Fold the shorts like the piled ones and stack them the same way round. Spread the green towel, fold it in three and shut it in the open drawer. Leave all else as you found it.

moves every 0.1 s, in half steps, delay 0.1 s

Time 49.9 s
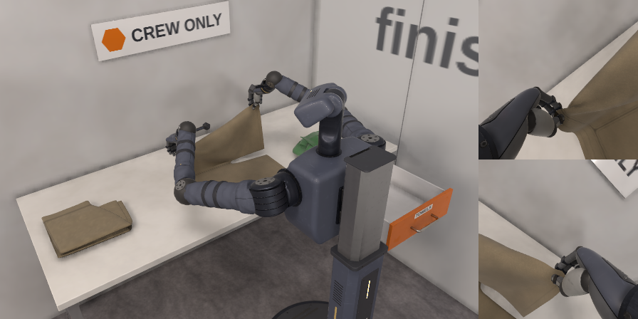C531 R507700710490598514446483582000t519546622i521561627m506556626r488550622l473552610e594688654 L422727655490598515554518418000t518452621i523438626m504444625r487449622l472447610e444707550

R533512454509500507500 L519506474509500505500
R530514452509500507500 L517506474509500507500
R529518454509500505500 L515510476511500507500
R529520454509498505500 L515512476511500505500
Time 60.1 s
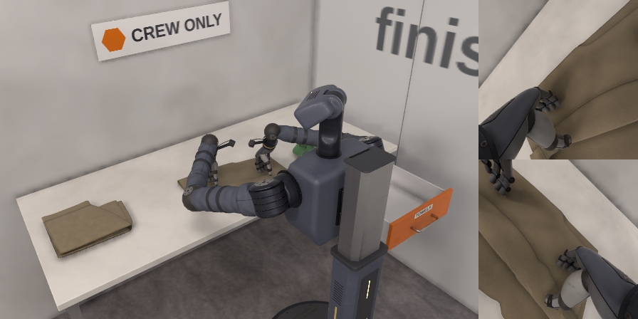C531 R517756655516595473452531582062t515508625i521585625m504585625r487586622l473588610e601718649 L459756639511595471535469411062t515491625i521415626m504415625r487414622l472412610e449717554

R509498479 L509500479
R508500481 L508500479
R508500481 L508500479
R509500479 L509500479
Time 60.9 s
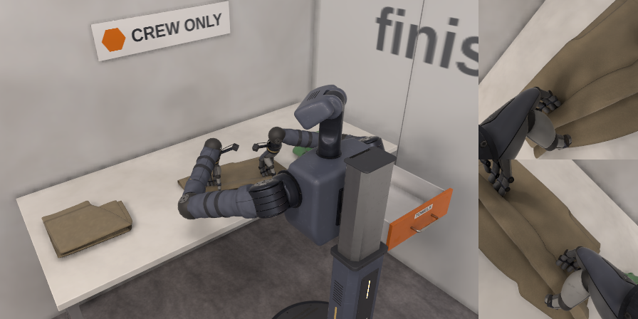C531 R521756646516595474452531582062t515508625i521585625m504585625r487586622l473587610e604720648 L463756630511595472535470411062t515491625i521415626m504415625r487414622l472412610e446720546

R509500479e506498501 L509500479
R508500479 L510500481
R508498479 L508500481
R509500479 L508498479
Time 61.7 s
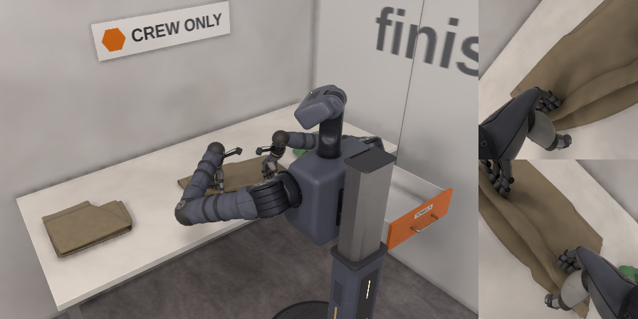C531 R524756638516595474452531582062t515508625i521586625m504585625r487586622l473587610e606721648 L466756622511595472535470411062t515491625i521415626m504415625r487414622l472412610e444722540

hold
hold
R507500489 L505500491
R512500480 L508500481
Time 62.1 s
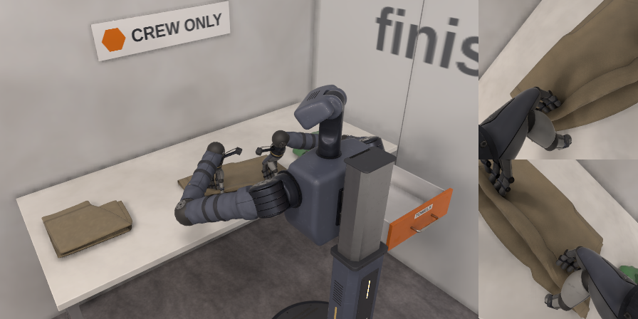C531 R524756638516595474452531582062t515508625i521586625m504585625r487586622l473588610e606721648 L466756622511595471535469411062t515491625i521415626m504415625r487414622l472412610e444722540

R513500478 L509500475
R511500478 L509498477
R511500478 L509500477
R513500478 L509500477
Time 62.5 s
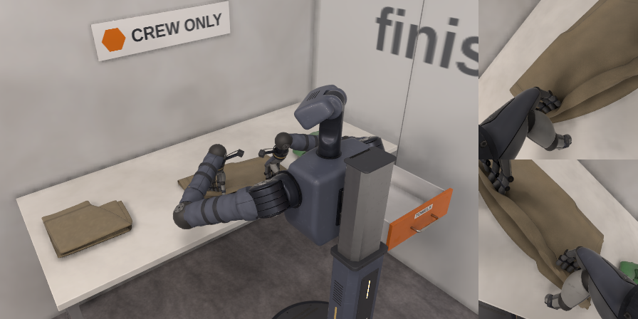C531 R527756633516595474452531582062t515508625i521586625m504585625r487586622l473588610e607722647 L468756617511595472535470411062t515491625i521415626m504415625r487414622l472412610e443722537

R513500476i499499501 L509500477
R513500478 L509500477e492496483
R513500478e504494503 L509500477
R511500478i500499500e505488505 L509500479
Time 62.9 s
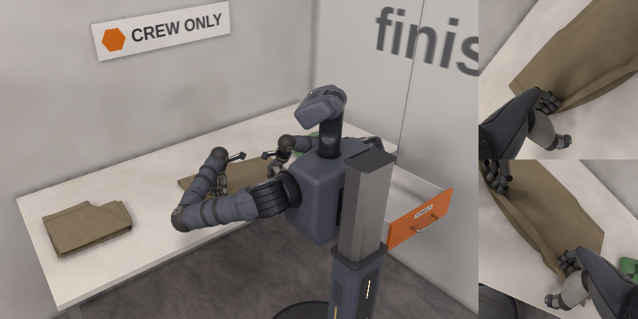C531 R530756628516595474452531582062t515508625i521586626m504585625r487586622l473588610e608723647 L470756612511595472535470411062t515491625i521415626m504415625r487414622l472412610e441722533

R511500478e505488505 L509500477
R513500478e505488505 L511500476
R513500478e505488505 L511500476
R511500478e503488506 L509500477
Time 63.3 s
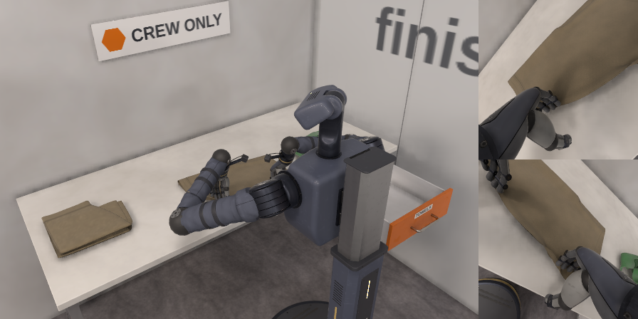C531 R532756623516595474452531582062t515508625i521585626m504585625r487586622l473588610e609721648 L472756607511595472535470411062t515491625i521415626m504415626r487414622l472412610e440723529

R511500478e500488504 L509500477
R511498478i500501500e500490504 L509500477
R513500478e500488504 L509500477
R512500480e500490504 L509500479
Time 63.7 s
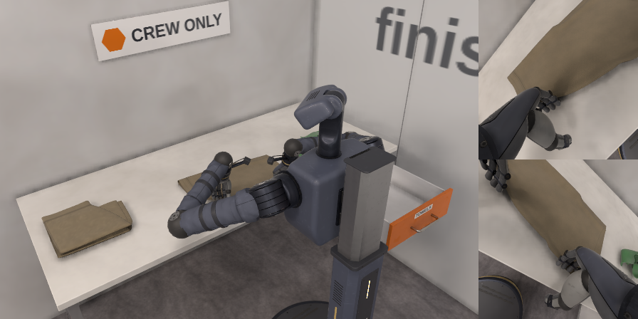C531 R535756619516595474452531582062t515508625i521585626m504585625r487586622l473588610e609718649 L474756602511595472535470411062t515491625i521415626m504415626r487414622l472412610e440723525

R506500487e498494502
hold
L500500500
hold
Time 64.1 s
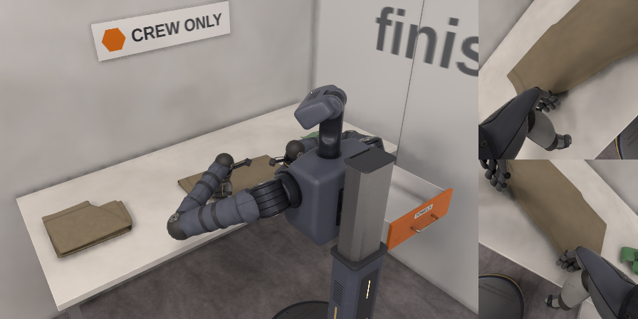C531 R536756616516595474452531582062t515508625i521586626m504585625r487586622l473588610e609717649 L475756600511595471535469411062t515491625i521415626m504415626r487414622l472412610e439723524

R496494498500498500500t500501500i500499500m500499500r500499500l500499500 L498496500500502500500t500501500l501501500
R474476489502488502500t500504500e469482508 L488476503504512500500t501496500i500502500m500502500
R451456478504476503500t500501500m500498500r500498500l500501499e441456515 L479454509508522501500t500499500m500501500r500501500
R442448473504472503500t500504500i500499500l499502499e433454512 L473448511510528503500t500494500i500503500m500502500l500501499
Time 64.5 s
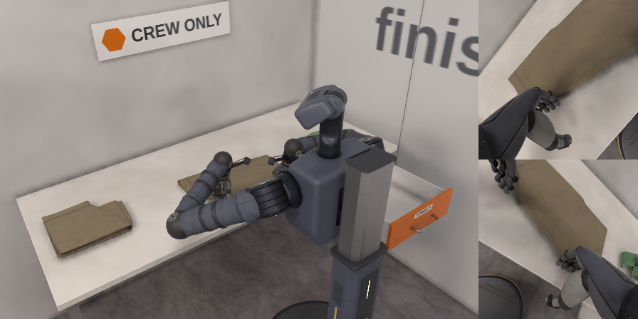C531 R533753615516596476446529579059t515510625i521585626m504585625r487585622l473584611e607715650 L473752600509596473529471409059t515490625i521415626m504416626r487414622l473413610e439722523

R442452473504472503500t501510499i500495500m500496500l499502499e436464506 L473452511510530503500t500500499i500501500r500502500
R445464475505472505500t500501500i500501500m500499500l499502499e441478497 L475464511508528501500t500496500i500502500m500502500
R447478476505470505500i500499500r500499500l499502499 L477478511508528501500t500500499i500501500m500501500r500502500l500501500
R447490476502470504500l499503498 L475490509508526499500t500501500
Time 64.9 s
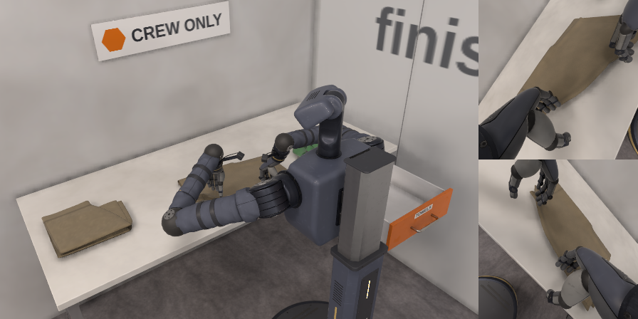C531 R520744610518597483429525566052t515515624i521583626m504582625r487584622l473582611e592707651 L467743603502598478509478403055t515487624i521418626m504418626r487416622l473414609e436717521

R446498474500470504500i500498500m500499500r500498500l499503499 L475498509508524497500
R448500474501470506500m500499500 L475500509508524497500t500501500
R449500476501470506500i500501500m500500501l499505498 L477500509508524497500t500499500m500501500r500501500l500501500
R449498476501470506500i500499500m500499500l499502499 L479500509508524497500t500499500i500501500
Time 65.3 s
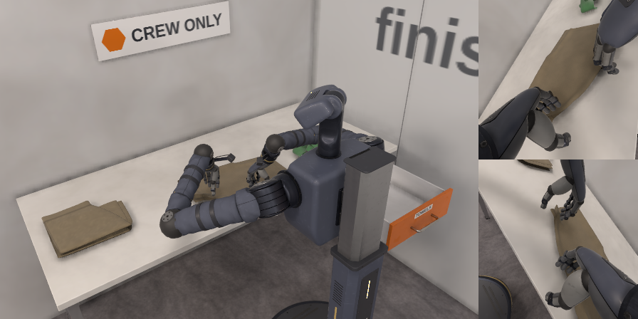C531 R508743604519598489415522548055t515512625i521582626m504582625r487582622l473581611e583706649 L462743605500599484490484402056t515488624i521418626m504418626r487417622l473415609e435716518

R451500476501470506500i500501500m500499500r500499500l499505498 L477500509508522497500r500501500l500501500
R451500476500472504500t500505499i500498499m500498499l499501498 L477500509508522497500i500501500m500501500
R451500476498472504500t500502500m500499500r500499500l499506498 L477500509506524497500t500499500r500501500l500501500
R453500476499470506500t500506500i500497500m500498500l500500498 L477500509506524497500t500495500i500503500m500502500
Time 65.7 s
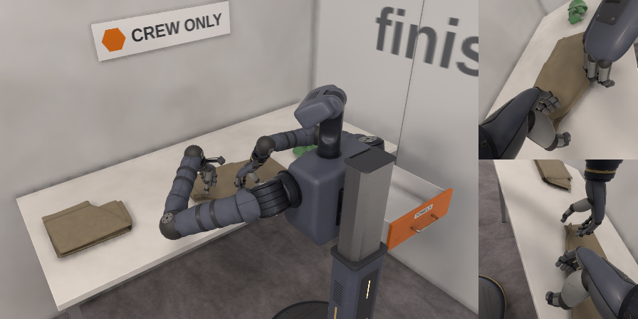C531 R497743599518598493406519528051t515514624i521581625m504581625r487581622l473582611e574706646 L457743608500599489472490405054t515487624i521419626m504419626r487418622l473417609e435716516

R453500478501470506500t500500501i500499500m500500501r500499500l500500499 L479500509508524497500t500499500i500501500m500501500r500502500l500501500
R453500478501470506500t500499500m500499500l500497500 L481500508508524497500t500495500i500503500m500502500
R453498476501470506500i500499500r500498500e470494486 L479500509508524497500t500499500i500501500l500501500
R455500477500470504500r500499500e468492484 L479500509506524497500t500501500
